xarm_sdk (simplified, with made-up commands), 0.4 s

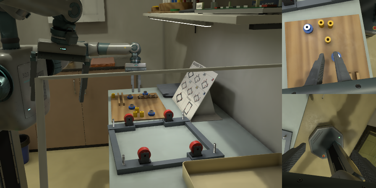R 334 -224 356, -21 0 -98, -85 -50 18, 128. L 413 630 130, 5 -36 -93, -95 -29 6, 26. Base. Camera 710 -953 594, -16 94 -29, 99 16 -3
right.set_servo_cartesian([334.2, -223.7, 355.8, 169.7, 5.9, -60.3])
right.set_gripper_position(850)
left.set_servo_cartesian([413.3, 630.3, 130.1, 176.5, -21.0, -71.7])
left.set_gripper_position(170)
base.move(0.0, 0.0, 0.0)

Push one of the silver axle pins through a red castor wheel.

right.set_servo_cartesian([333.9, -223.8, 355.8, 169.7, 5.9, -60.3])
left.set_servo_cartesian([411.0, 762.5, 122.6, 174.5, -5.4, -73.3])
